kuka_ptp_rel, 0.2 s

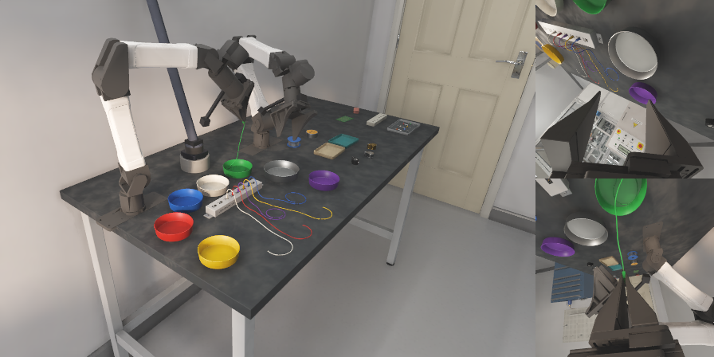R joints 72 -6 102 41 80 -11, 157 66 197, 5 70 -71, -100 6 -1, 4. L joints 14 -39 136 45 71 13, 250 186 129, 49 -45 -75, 24 89 -38, 75. Camera 901 -824 614, -51 71 -48, 80 60 4

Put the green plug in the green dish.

R: PTP_REL {A1 2.45, A2 1.08, A3 4.16, A4 -3.39, A5 0.60, A6 0.11}
R: GRIP(0.0)
